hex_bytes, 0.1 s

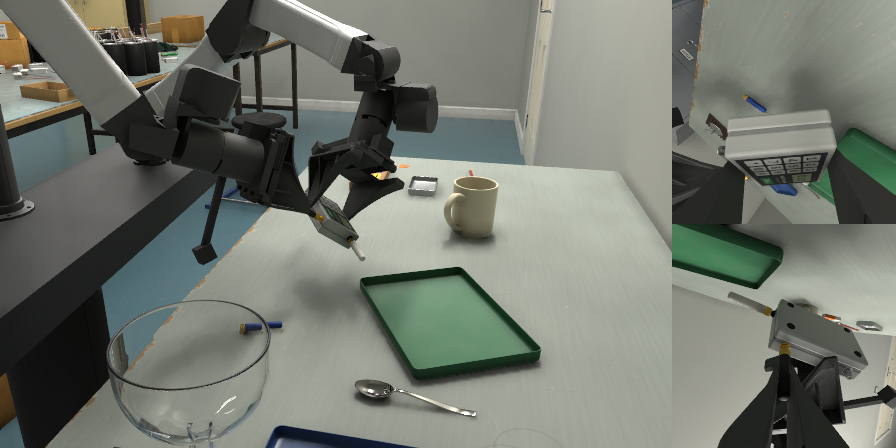R -48 304 793, 80 38 45, -52 10 85, 8. L -13 338 867, -29 72 -63, 71 60 37, 65. Camera 448, 0 38 92, 100 0 0

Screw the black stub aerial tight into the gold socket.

80180180189F7F8A71F1980080080080080080046D
